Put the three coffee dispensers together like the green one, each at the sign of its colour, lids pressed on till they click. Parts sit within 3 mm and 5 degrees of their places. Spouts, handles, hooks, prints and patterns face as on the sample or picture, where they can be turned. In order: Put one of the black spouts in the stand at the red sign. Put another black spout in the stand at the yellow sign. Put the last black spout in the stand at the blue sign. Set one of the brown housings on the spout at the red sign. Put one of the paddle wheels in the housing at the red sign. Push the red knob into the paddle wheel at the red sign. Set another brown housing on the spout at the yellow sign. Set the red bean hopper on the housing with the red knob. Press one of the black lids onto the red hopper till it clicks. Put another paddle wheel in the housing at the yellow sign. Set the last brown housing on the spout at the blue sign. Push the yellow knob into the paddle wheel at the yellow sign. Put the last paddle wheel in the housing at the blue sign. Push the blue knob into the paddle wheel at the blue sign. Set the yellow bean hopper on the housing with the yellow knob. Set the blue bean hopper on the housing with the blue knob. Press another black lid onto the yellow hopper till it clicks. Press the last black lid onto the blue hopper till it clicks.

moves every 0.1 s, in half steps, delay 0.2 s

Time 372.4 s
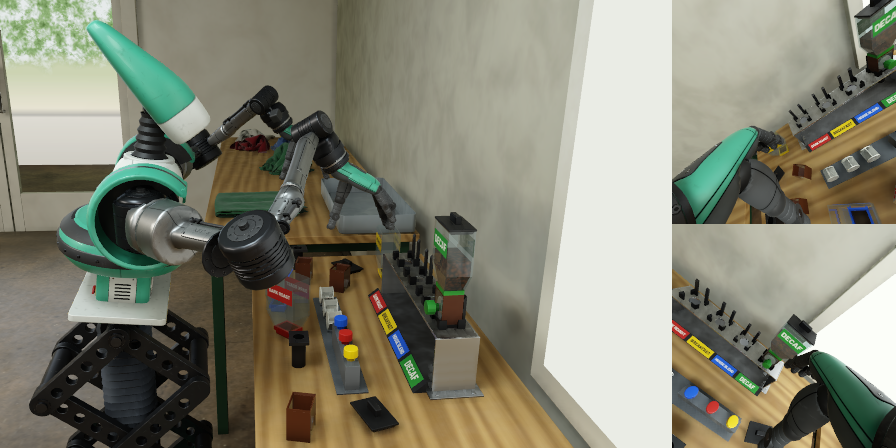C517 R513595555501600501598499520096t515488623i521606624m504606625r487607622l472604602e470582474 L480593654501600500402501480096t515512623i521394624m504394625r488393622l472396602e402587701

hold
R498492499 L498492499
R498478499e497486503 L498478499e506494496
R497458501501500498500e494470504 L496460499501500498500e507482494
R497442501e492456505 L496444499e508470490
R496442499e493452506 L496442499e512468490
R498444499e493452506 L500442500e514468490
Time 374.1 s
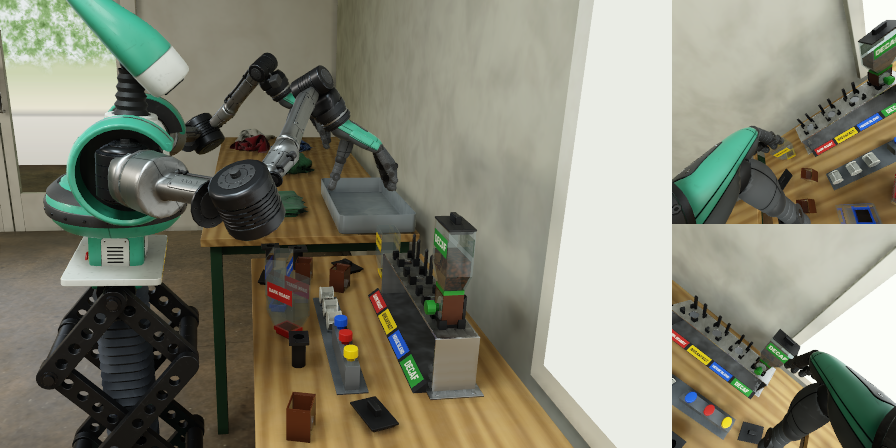C517 R513575555500600501598500520096t515488623i521606624m504606625r487607622l472604602e466563476 L480573654500600500402500480096t515512623i521394624m504394625r488393622l472396602e405575697

R498498499 B502502499
B508507495
L502498501 B518516489
B528523483
B534528480
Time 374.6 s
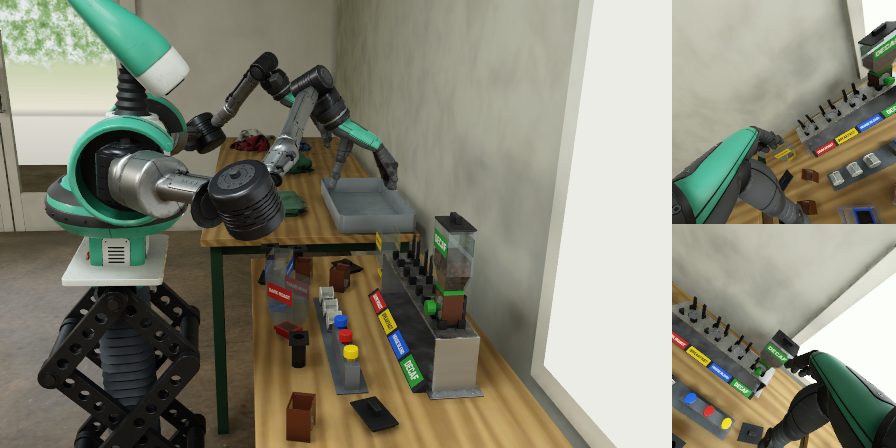C517 R514574555501600501598499519096t515488623i521606624m504606625r487607622l472604602e468563478 L482572655501600500402501481096t515512623i521394624m504394625r488393622l472396602e409575700

B535529480
B531527482
B524521486
B513512491
hold
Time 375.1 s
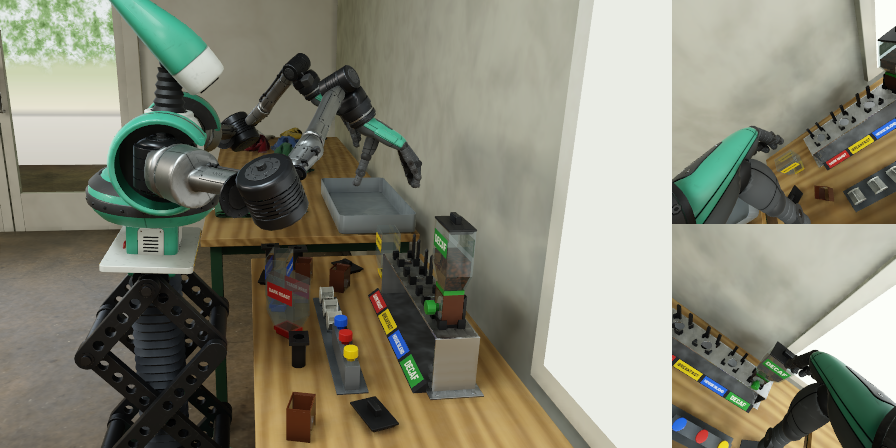C517 R528575566500600500599500513096t515488623i521606624m504606625r487607622l472604602e474563489 L502573667500600499401500487096t515512623i521394624m504394625r488393622l472396602e430575714

hold
hold
hold
hold
hold
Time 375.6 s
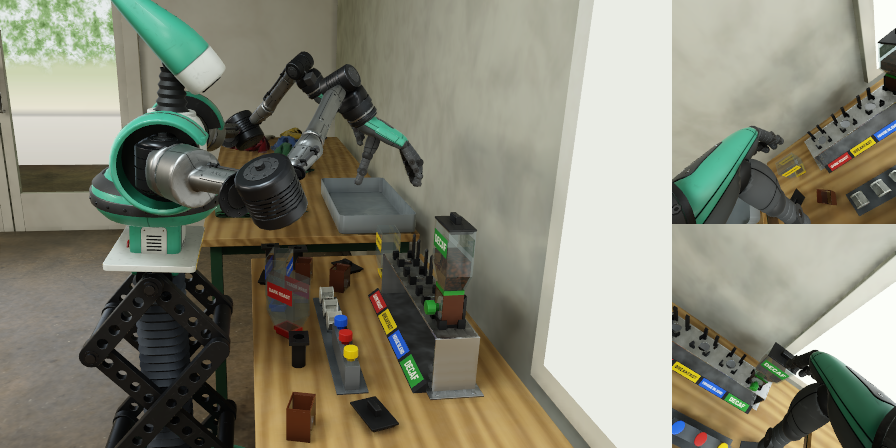C517 R527574564501600501599499512096t515488623i521606624m504606625r487607622l472604602e474563490 L502572665501600500401501488096t515512623i521394624m504394625r488393622l472396602e432575715

hold
hold
L497498497
hold
hold
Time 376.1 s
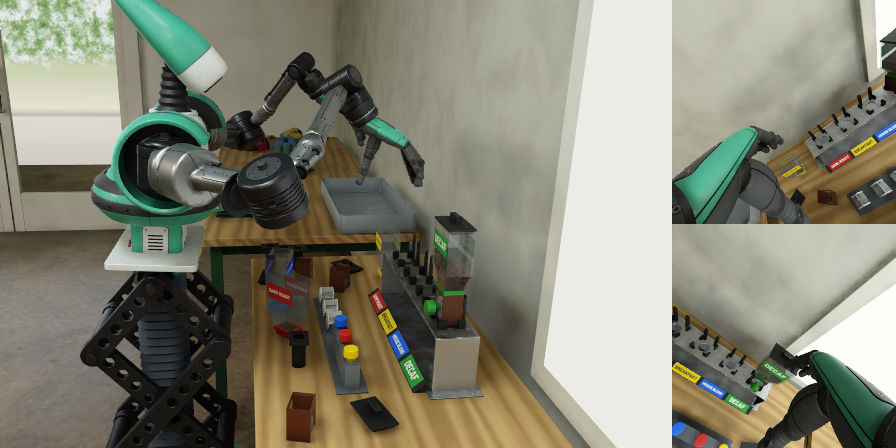C517 R527574565500600501599499512096t515488623i521606624m504606625r487607622l472604602e475563490 L503572666501600500401501488096t515512623i521394624m504394625r488393622l472396602e432575715

Li499500500m500507500r500502500
Li497500500m500533494r500520501l501508504
Li495500500m501555473r501551487l503537506
Li495500500m502551457r502562458l507561486
Lm502528461r502542447l506553460
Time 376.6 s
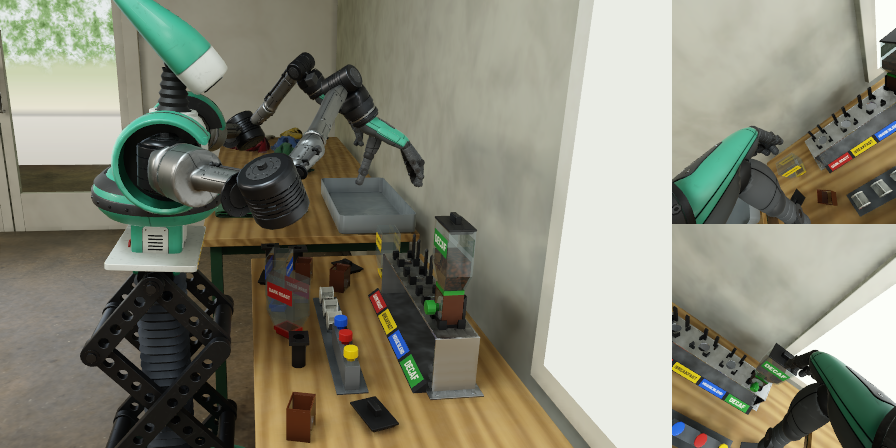C517 R528574565500600501599500512096t515488623i521606624m504606625r487607622l472604602e475563490 L503572666501600500401501488085t515512623i518395624m504429618r488418621l473409608e432575715

Lr502515462l505527456
Lm500503492l501504474
Lm500500494l500500491
Lr500500498
Lr500500498l500500498
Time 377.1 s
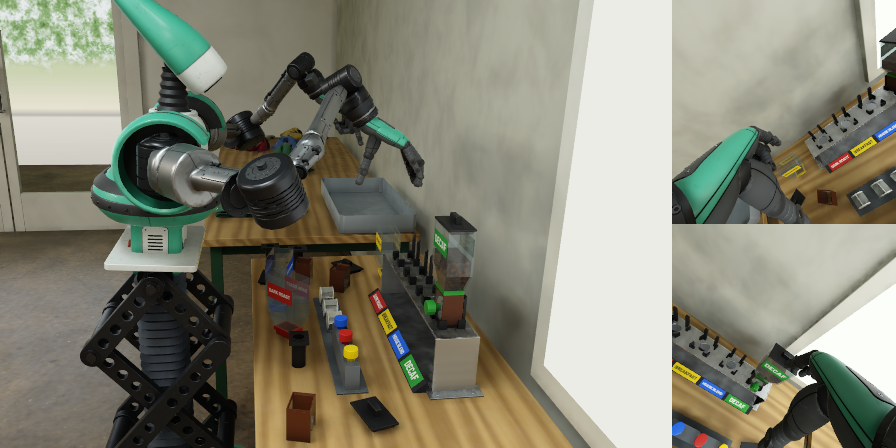C517 R528574565500600501599500512096t515488623i521606624m504606625r487607622l472604602e475563490 L503572666501600500401501488071t515512623i515395624m506457577r490460569l479461564e432575715

Lr500500498l500500498
Ri499500500m500491500r500498500
Ri497500500m500470494r500475500l501490505 Lr500500499l500500498
Ri495500500m501447474r501445484l504460505
Ri495500500m502449453r502441459l507438483
Rm502470457r502462446l506448457
